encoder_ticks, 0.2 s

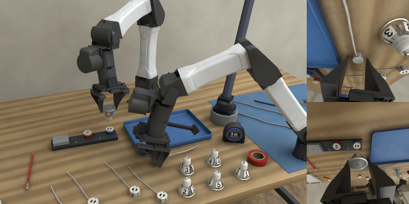R joints 2 -6 111 66 78 -58, 319 -291 112, 13 22 -97, -87 49 -1, 49. L joints 51 40 73 49 92 5, 353 -67 17, 21 -22 -95, 72 69 0, 48. Camera 1015 349 643, -73 -48 -48, -55 83 0
2069,1984,3310,2803,2930,1386,49,2633,2506,2881,2608,3089,2106,48

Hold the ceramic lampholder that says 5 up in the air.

2069,1984,3310,2803,2930,1386,44,2633,2506,2881,2608,3089,2106,35
